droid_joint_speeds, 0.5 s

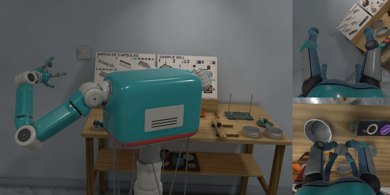R joints 63 54 -60 123 80 -94 58, 370 -193 133, 0 1 -100, 94 35 1, 33, tips 0 -23 122, 22 0 123, 0 24 123, -24 0 123. L joints 1 54 35 123 -72 56 -115, 415 375 385, 72 -69 -7, -69 -72 2, 126, tips 0 73 123, 73 0 123, 0 -73 123, -73 0 123. Torso joints 458. Base. Camera -1316 671 844, 85 -41 -32, -43 -90 4

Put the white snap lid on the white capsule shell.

[0.19, -0.64, -0.16, -0.47, -0.14, -0.03, 0.17, 0.86, 0.000, 0.000, 0.000, 0.000, 0.000, 0.000, 0.000, 0.000, 0.000, 0.000, 0.000, 0.000, 0.00, 0.00, 0.00, 0.00, 0.00, 0.00, 0.01, 0.00, 0.000, 0.000, 0.000, 0.000, 0.000, 0.000, 0.000, 0.000, 0.000, 0.000, 0.000, 0.000, 0.000, 0.000, 0.000, 0.000]
